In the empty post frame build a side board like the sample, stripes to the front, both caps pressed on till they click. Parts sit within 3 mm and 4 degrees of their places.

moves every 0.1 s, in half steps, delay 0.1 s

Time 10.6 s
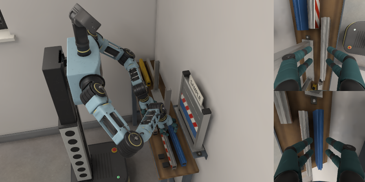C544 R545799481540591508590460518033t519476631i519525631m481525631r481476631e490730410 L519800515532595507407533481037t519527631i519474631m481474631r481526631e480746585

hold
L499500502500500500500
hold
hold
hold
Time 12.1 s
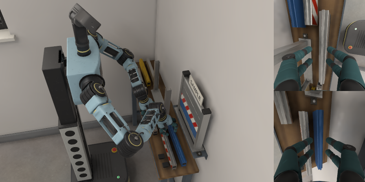C544 R545799481540591508590459518033t519476631i519525631m481525631r481476631e490730410 L519806520532595507407533481037t519527631i519473631m481474631r481526631e478748588

L491548535e483510526
L493542523
L495536515
L495524511
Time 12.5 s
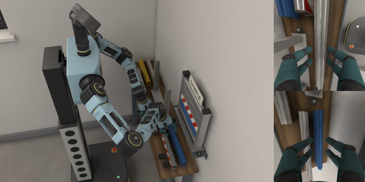C544 R545799481540591508590459518033t519476631i519525631m481525631r481476631e490730410 L518814525532595507407533481037t519527631i519473631m481473631r481526631e476749593

L496512507
L497504503
Lt500494500i500506500m500506500r500494500
Lt500497499i500505499m500505499r500495499
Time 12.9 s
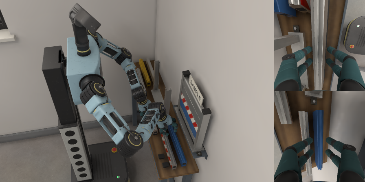C544 R545799481540591508590459518033t519476631i519525631m481525631r481476631e490730410 L518816526532595507407533481037t519527631i519474631m481474631r481526631e475750593

Lt500487496i500519494m500519494r500481494
Lt500495500i500505500m500505500r500495500
Lt500500501i500498501m500498501r500502501
Lt500492498i500514495m500514495r500484495
